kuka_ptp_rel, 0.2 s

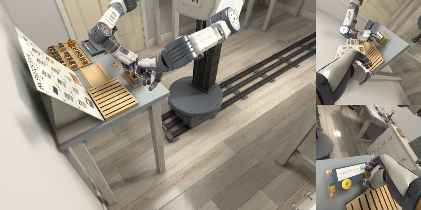R joints 82 -2 -80 33 114 -87 -88, 616 52 870, 0 0 -100, -51 86 0, 27, tips 15 26 124, 24 68 125, 6 68 126, -10 40 66, -21 39 59. L joints 82 24 -34 26 86 -100 -106, 710 275 978, 27 -17 -95, 23 97 -11, 13, tips 15 -33 125, 24 -60 125, 7 -61 126, -10 -40 66, -21 -39 60. Torso joints 622. Base. Camera 1077 716 1467, -46 -51 -72, -69 72 -6

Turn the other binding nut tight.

R: PTP_REL {A1 -0.02, A2 0.10, A3 0.02, A4 0.11, A5 0.01, A6 0.01, A7 0.01}
R: GRIP(19.0)
R: SET_thumb({thumb_x 0.0, thumb_y 5.2, thumb_z 0.0})
R: SET_index({index_x 0.0, index_y -3.0, index_z 0.0})
R: SET_middle({middle_x 0.0, middle_y -5.6, middle_z -1.0})
L: PTP_REL {A1 -0.03, A2 -0.01, A3 0.00, A4 0.14, A5 0.00, A6 0.02, A7 0.11}
L: GRIP(13.6)
